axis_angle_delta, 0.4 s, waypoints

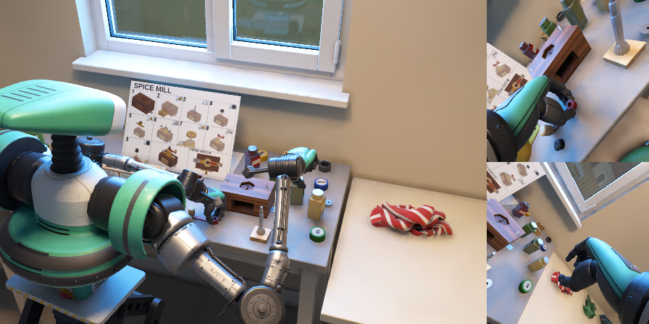R 434 -421 253, 41 -20 -89, 89 29 34, 20, tips 15 22 124, 15 71 125, 7 43 74, -10 41 66, -22 39 60. L 421 -147 17, 0 5 -100, -98 22 1, 12, tips 15 -33 124, 24 -62 126, 6 -59 125, -10 -43 55, -22 -42 51. Base. Camera -641 -740 1064, 75 35 -57, 42 -91 0

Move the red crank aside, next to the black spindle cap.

right gripper: 2.0; thumb: 0.0 0.0 0.0; index: 0.0 0.0 0.0; middle: 0.0 0.0 0.0; ring: 0.0 0.0 -0.1; little: 0.0 0.1 0.0
left position: 0.0 0.0 -0.5; gripper: 0.0; thumb: 0.3 -2.1 -0.8; index: -0.2 1.4 -0.5; middle: 0.0 0.9 -0.4; ring: 0.0 0.0 0.0; little: 0.0 0.0 0.0
